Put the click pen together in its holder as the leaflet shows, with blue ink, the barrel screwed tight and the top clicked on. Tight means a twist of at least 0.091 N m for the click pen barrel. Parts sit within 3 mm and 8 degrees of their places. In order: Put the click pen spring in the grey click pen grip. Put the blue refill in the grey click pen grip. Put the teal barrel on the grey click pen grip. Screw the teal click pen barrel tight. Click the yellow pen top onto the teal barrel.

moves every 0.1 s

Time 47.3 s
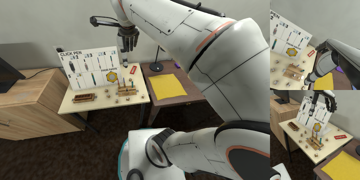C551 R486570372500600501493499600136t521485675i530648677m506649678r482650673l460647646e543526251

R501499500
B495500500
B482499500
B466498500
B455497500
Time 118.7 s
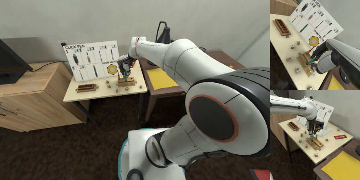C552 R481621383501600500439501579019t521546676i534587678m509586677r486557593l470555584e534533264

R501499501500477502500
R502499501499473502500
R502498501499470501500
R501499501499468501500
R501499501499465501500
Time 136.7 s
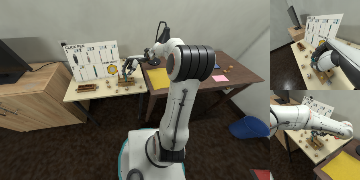C551 R482620388452571448427500568009t521551677i534581678m509582678r486557594l470555584e536539306

Rt500500499i500494500m500500499
Rt500507498i499497499m500497498r500500499
Rt501517494i498495497m500493496r500501496l501501497
Rt503526491i497492496m499489495r500500496l501501496
R501499499500502500500t503522492i498491496r500500496
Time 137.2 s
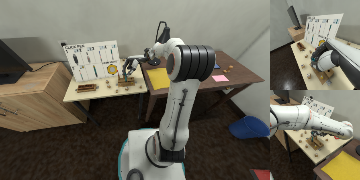C552 R481623384452571448427500568006t521553676i534579678m509581678r486558592l470556582e536543302

R502499497500511500500r500500496l501501496
R503499495500520500500t503523492i498489496m500488495r500500496
R503499494500524500500t503524491m500487495r500501496l501501497
R503499495500526500500r500501496l500501497
R502499494500526499500m499486494r500501496l500501497
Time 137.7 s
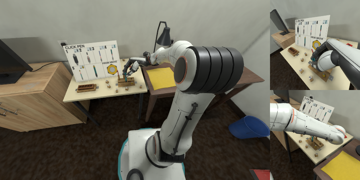C551 R482620387439570464449500586004t521554676i533578678m509582678r486558586l470557577e536532289

R502499494500526499500
R501499494500526499500t505523492r499501497l500501497
R501500494500526499500
R501500494501526499500
R500500494500526499500t507521492m498484492r500502498
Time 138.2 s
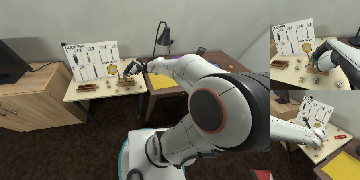C551 R482620387429570495494500600004t518556675i534579678m510583679r486559581l469559573e535529264

R499501494500526499500
R500501495500524500500t509521492m498482491
R500501497500516500500
R500501499t510519493i497488495
hold
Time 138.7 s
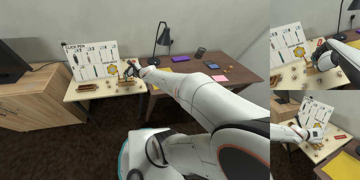C552 R481623382433571522531500595004t518556675i534579678m509585679r486560580l469559572e539534247

hold
Rt507521493i498491497
hold
hold
R502500499
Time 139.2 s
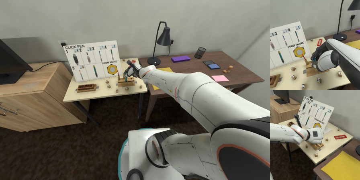C552 R481623382433571522531500595003t521556676i533577677m509584679r486560580l469559572e539534247

hold
hold
hold
Rt503511497i499496498m500490496
R501499499t500501500i500500501m500499500
Rt500499500i500501500m500501500
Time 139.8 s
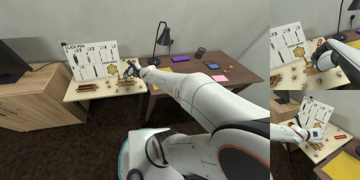C552 R481623382433571522531500595004t521555676i533577677m509584679r486560580l469559572e539534247

Rt500499500i500501500m499501500
Rt501498499i500502499m500502499
R501499500t501498499i500503499m500502499
R501495501500499498500t501493500i500508500m500505499r500500504l500498504
R502492501500497496500m500502500r500498505l500498505
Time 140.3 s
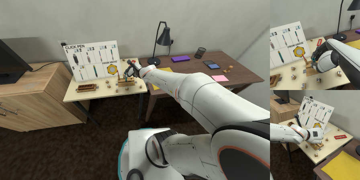C552 R481623382433571521530500595013t521551676i533583677m509588678r486560580l469559573e539534246

R503496501499496492500m500499500r500496506l501498508
R504501501499495489500r500498508l501499506
R505505502499492486500r500500506l500500504
R507509502498491484500r500500506l500500502
R508512503498490482500l500500502
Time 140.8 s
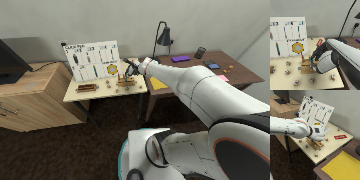C551 R485621386448585512519497598020t521546676i533587678m509587678r486558591l469557582e538530253

R508513503499489480500
R508514503499489478500r500500501l501500502
R507514502498488477500l501499501
R507515502498488477500l501499501
R507515502498488478500
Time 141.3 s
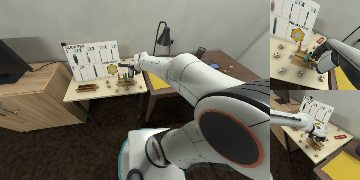C551 R491629387484599502496498600020t521546676i533587678m509587678r486557593l470556584e536529262

R505516501499491483500
R504519500500496491500
R503519499
R502515499500499500500
R501512500
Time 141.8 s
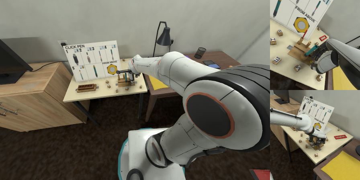C552 R493642384500600500488500599020t521546676i533587678m509587678r486557594l470555584e534533265

R500512500
R501509499
hold
hold
hold
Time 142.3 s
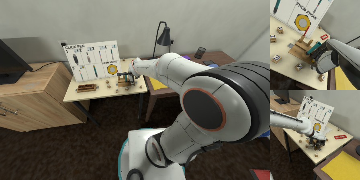C551 R493643388500600500488500599020t521546676i533587678m509587678r486557594l470555584e533529270

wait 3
R500499500
hold
hold
R501500500
hold
Rt500501500i500498500m500497499
R500500499t500503500i500496500m500495499
R501502499i500496500m500495500
Rt500503500i500495500m500496500
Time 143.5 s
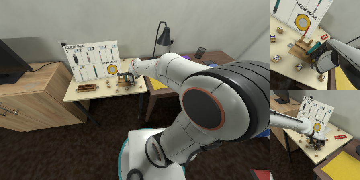C552 R493647384500600500487500599014t521548676i534584678m509583678r486557594l470555584e533533267

Rt500503500i500495500m500501500
R500499499i500501500
Rt500503501
Rt500503500
Rt500504500
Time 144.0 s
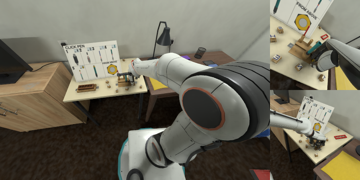C552 R493647384500600500487500599010t522553677i534584678m509584678r486557594l470555584e533533267

Rt500505500
R501498500
R501493500t500501500i500499500m500499500
R500486500t500504498i500497499m500497499r499501498l500500498
R500477500t500505498i499496499r500500496l500500496
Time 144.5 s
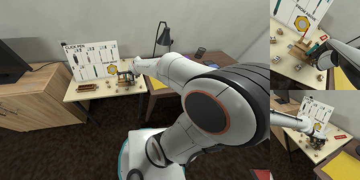C552 R493643384500600500487500599005t522556676i534583678m509583677r486557592l470556583e534533266

R500469500t500507498i499495499m500496499r500500496
R500458500t501508498i499495499m500496499r500500496l501501496
R500453500t501508497r500500496l501501496
R497458500500495500500t501510496i499494498m500496498r500500496
R495471499500489500500t501511496m500495498r500501496l500501497
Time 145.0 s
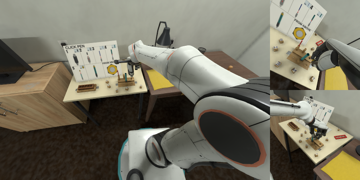C551 R492618388500600501483499599003t521558676i534582678m509581677r486557586l470557577e537529262

R495482500500484501500i499493498r500501496l500501497
R496488500500482502500t502510497r499501496l500501497
R497492500501481502500
R497493500501481501500r499502498l500501498
R496493500500480501500
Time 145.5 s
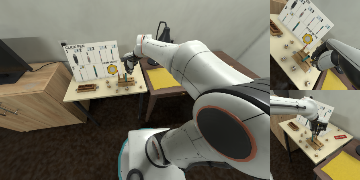C552 R489616384499600502450498587002t521557676i534581678m509580677r486559581l469558573e536533258

R496493500500480502500
R496494500500481502500r500502498l500501499
R496494500500481502500
R496495500500481502500
R495495500500481502500
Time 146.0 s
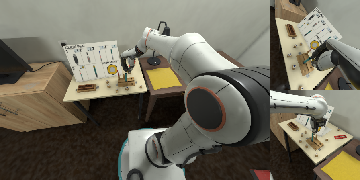C552 R486613384497600502422496563002t521557676i534581678m509580677r486561579l468560572e535533265

R495495500500481502500
R496495500500481502500
R497496500500481502500
R497497500500481501500
R497498500500481501500
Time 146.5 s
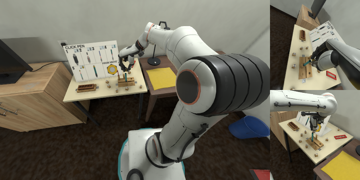C551 R484607387494600502405494531002t521557676i534581678m509580677r486561579l468560572e533530279

R498500500500482501500
R497506500500486501500
R495511499499491501500
R496509499
hold
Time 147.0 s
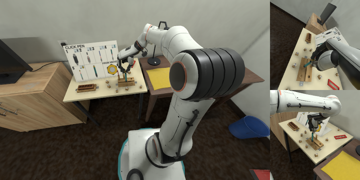C552 R481614384493600501401493513002t521557676i534581678m509580677r486561579l468560572e532535284

R501499499500500500500
hold
hold
R503500498499500502500
R506500496498500503500
R505500497498500502500
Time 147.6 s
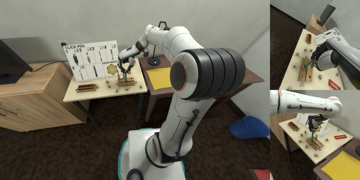C552 R482614383491600499401491513002t521557676i534582678m509580677r486561579l468560572e533535284

R502500499
hold
hold
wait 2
R500500499
hold
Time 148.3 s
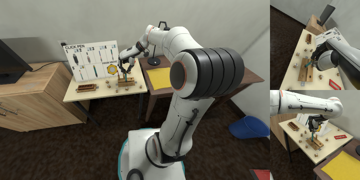C552 R482614383490600498401491513002t521557676i534582678m509580677r486561579l468560572e533536284

R501501499
R501501499
R501501499500503500500
R500501499500507500500
R500501498500511500500
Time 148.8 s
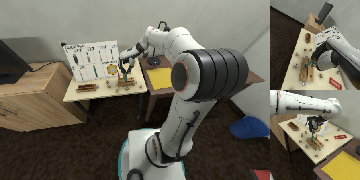C552 R482616383490600499402491520002t521557676i534582678m509580677r486561579l468560572e533535283

R501501498500515500500
R501500498501517500500t503510497
R501500498501518500500
R500500497501517500500
R500500497501515500500
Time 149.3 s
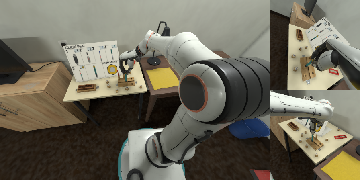C551 R483613386490600501412491547002t522557676i534582678m509580677r486561579l468560572e534530275

R500500498501514500500
R500500498501512500500
R500500498501507500500
hold
hold
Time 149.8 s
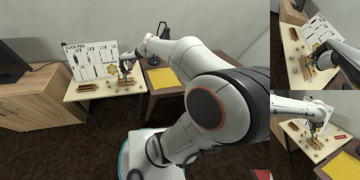C551 R483613386490599503421490561002t522557676i534582678m509580677r486561579l468560572e535529269

R500502501
R500504502500500499500
R500506501
R501507500
R501508499i498493497
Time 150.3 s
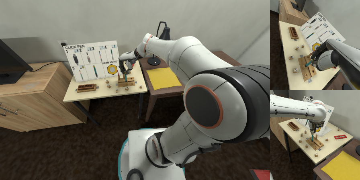C551 R482614386491599504421490561001t522558676i534582678m509579677r486561579l468560572e534529270

hold
R501507499
hold
R501503499
R501500499
R501497500
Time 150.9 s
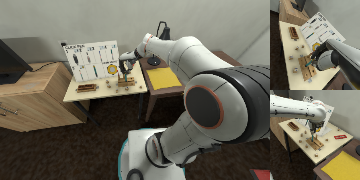C552 R482617383491600504421491561001t522558676i534582677m509579677r486561579l468560572e534533266

R501495500
R500494500
R500494499
hold
Rt501509497m500498499
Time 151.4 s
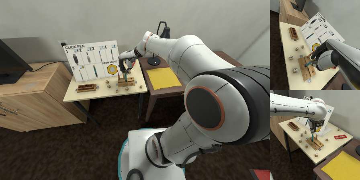C552 R482615382491600503421491561002t523557676i534582677m509579677r486561579l468560572e534533265

R501500500
hold
hold
hold
R501501499
R501502500
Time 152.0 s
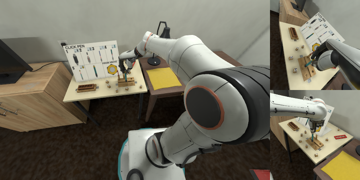C552 R482616382491600503421491561002t522557676i534582677m509580677r486561579l468560572e534533266

R500503500
R500503500
R500502499
hold
hold
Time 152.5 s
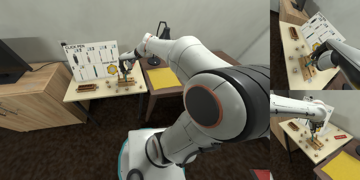C552 R482617383491600503421491561002t522557676i534582677m509580677r486561579l468560572e534533266

hold
Rt500505499i499496499m500499500
Rt500499500i500499500m500499500
Ri500501500m500501500
Rt500498500i500502500m500502500
Rt500498500i500502500m500503500
Rt500497500i500503500m500504500
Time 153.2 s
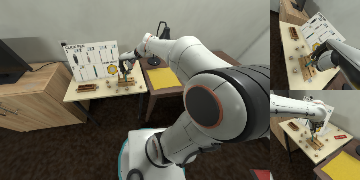C552 R482617383491600503421491561007t522555676i534585678m509582677r486561579l468560572e534533266

Rt500489500i500509500m500510500r500498505l501498505
Rt500484500i500514500m500515501l500498504
Rt499483500i500513500m500514501r500496506l501497508
Ri500507500m500508501r500498507l501499505
Ri500501500r500499506l501500505
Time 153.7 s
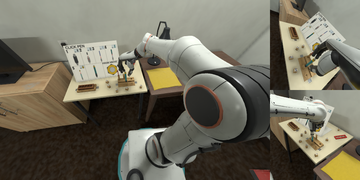C552 R482617383491600503421491561042t521536676i534600678m509599678r486557588l469556580e534533266

Rr500500506l501500502
R501495500r500500503l500500502
R501488500r500500503l500500502
R501482500l500500502
R501478499
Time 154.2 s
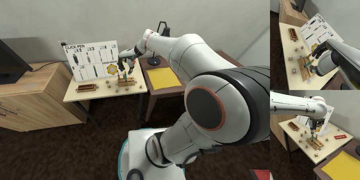C552 R482612383491600503421491561043t521535676i534599678m509599678r486557594l469556584e535533265

R502472497l501499501
R505469492
R511468485
R518473476
R521477471
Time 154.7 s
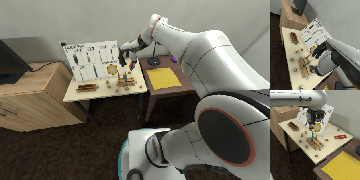C552 R488597375491599504421490561043t521535676i534599678m509599678r486557594l470556584e536533256

R521480471
R518482474
R514487480
R509492488
R504497495
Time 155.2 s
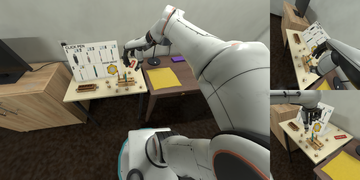C551 R495586368491599504421490561043t521535676i534599678m509599678r486557594l470556584e536531247

hold
hold
hold
hold
hold
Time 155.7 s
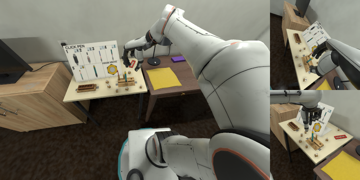C551 R495586368491600503421491561043t521535676i534599678m509599678r486557594l470556584e536531247

hold
hold
hold
hold
